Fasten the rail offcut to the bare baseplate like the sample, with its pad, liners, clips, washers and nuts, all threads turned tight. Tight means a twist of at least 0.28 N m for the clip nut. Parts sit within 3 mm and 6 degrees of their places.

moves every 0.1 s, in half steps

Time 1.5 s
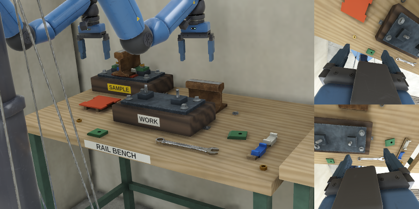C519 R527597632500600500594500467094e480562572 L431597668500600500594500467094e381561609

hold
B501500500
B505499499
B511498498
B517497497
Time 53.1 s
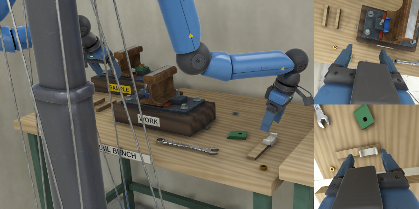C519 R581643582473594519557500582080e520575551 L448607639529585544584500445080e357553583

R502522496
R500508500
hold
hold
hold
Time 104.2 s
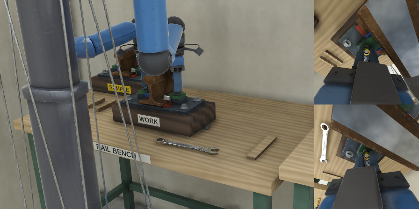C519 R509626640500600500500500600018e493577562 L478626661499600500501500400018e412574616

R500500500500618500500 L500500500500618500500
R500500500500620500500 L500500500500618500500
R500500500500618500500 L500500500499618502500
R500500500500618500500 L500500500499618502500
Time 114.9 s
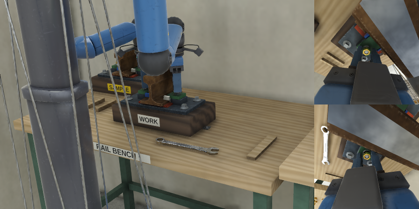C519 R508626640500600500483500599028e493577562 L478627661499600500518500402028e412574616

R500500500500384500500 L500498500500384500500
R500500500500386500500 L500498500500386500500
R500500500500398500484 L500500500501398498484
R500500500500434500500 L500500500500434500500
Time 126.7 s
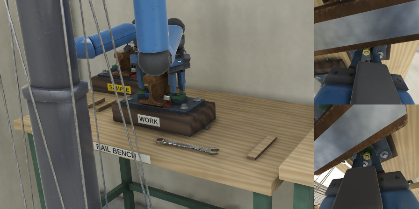C519 R509627640500600500574500567028e493577562 L478627660500600500426500433028e412574616

R500500500500382500500 L500498500500380500500
R500500500500382500500 L500498500500382500500
R500500500500382500500 L500500500500382500500
R500498500500382500500 L500500500500382500500
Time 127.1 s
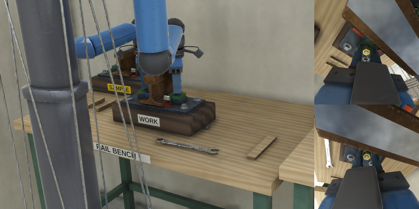C519 R509627640500600500494500600028e493577562 L478627661500600500507500400028e412574616

R498498499500382500500 L500500500500382500500
R498500499500388500500 L500498500500388500500
R500500500500400500484 L500500500500400500484
R500500500500432500500 L500500500500434500500
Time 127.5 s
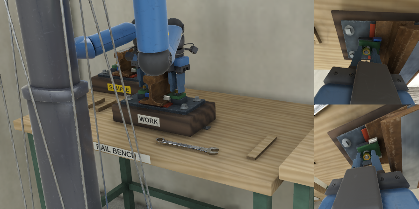C519 R508627640500600500422500563028e493577562 L478627661500600500579500438028e412574616

R500500500500468500500 L500500500500468500500
hold
R501500498500506500500 L500498500500506500500
R501498498500550500500 L500498500500550500500
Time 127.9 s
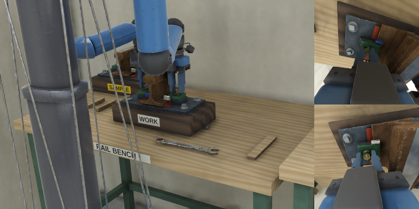C519 R508627640500600499415500553028e493577562 L478627661500600500586500449018e412574616

R500498500500594500500 L500498500500594500500
R500500500500614500500 L500498500500614500500
R500500500500618500500 L500498500500618500500
R500500500501618498500 L500498500500618500500
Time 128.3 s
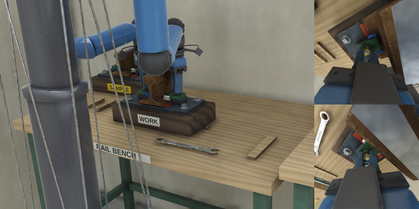C519 R509627640500600500478500598018e493577562 L478627661500600500524500403018e412574616

R500500500501618498500 L500498500500618500500
R500500500500618500500 L500498500500620500500
R500500500500618500500 L500500500500620500500
R500500500500620500500 L500500500499618502500
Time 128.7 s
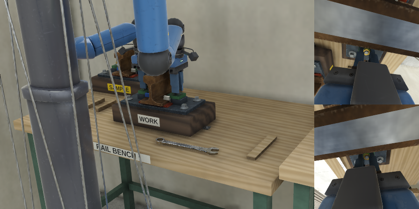C519 R509627640500600500562500578018e493577562 L478627661500600500438500421018e412574616

R500500500500620500500 L500500500499618502500
R498500499500618500500 L500498500500618500500
R498500499500616500500 L500498500500616500500
R498500499500612500500 L500498500499614502500
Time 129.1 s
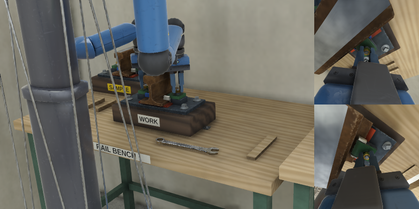C519 R509627640500600500599500511018e493577562 L478627661500600500401500487018e412574616

R498500499500604500500 L500498500499606502500
R498500499500588500500 L500498500500586500500
R498500499500568500500 L500500500498566499500
R500500500500540500500 L500500500498540499500
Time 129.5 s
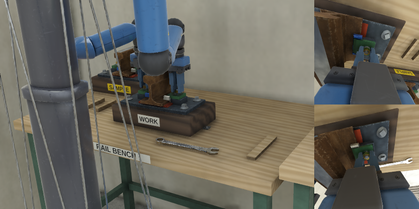C519 R508628640500600500580500440019e493577562 L478627661500600500419500558019e412574616

hold
hold
R500500500500504500510 L498500499500504500511
hold
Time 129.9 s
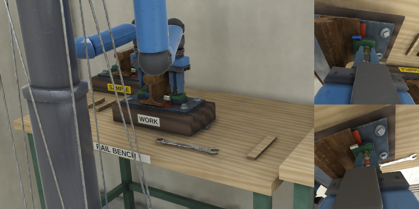C519 R508628640500600500577500436019e493577562 L478627661500600500422500563019e412574616

hold
hold
hold
hold
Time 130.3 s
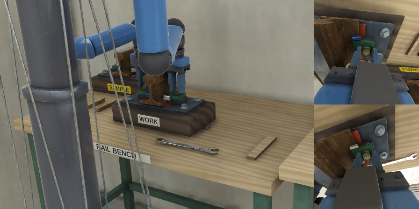C519 R508628640500600500576500435030e493577562 L478628661500600500423500564030e412574616

R500498500 L500496500
R500488500 L500488500
R502476497501500498530 L497476500502498501529
R513460480502500497500 L478460505504490501500
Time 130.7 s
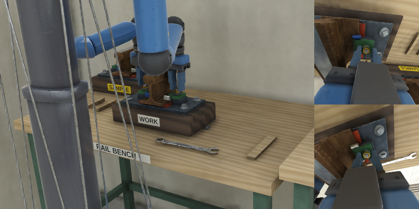C519 R509625640500600500576500435030e493577562 L478625661500600500423500563030e412574616

R526448462505500494500 L454448509507480498500
R538442443506500489500 L432442515510470497500
R545440434507500488500 L419440518512464497500
R545442434506500489500 L422442517514466496500
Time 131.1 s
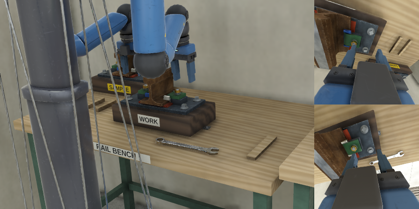C519 R517613629507600505576498435060e490576552 L464612664501600508411498546059e403576612

R542450441503500490500 L431450516511470496500
R531466458502500491500 L450466514507476498500
R520480478502500494500 L470480509506486499500
R510490490 L486490504503494500500
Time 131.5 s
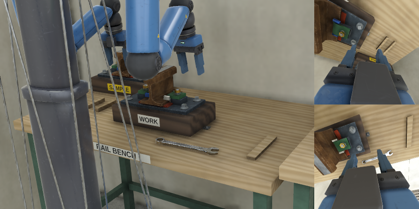C519 R523605619512599508576496435060e486575546 L454605666502599514405498530059e398576608

hold
hold
hold
hold
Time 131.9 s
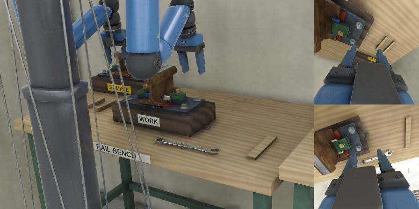C519 R524604619513599508576495435060e486575546 L453604667502599515404498529059e397576608

hold
R500500500
hold
hold
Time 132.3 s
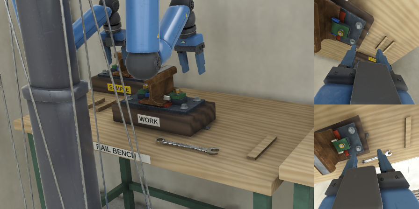C519 R524604619513599508576495435060e486575546 L453604667502599515404498529059e397576608

L500500500
done
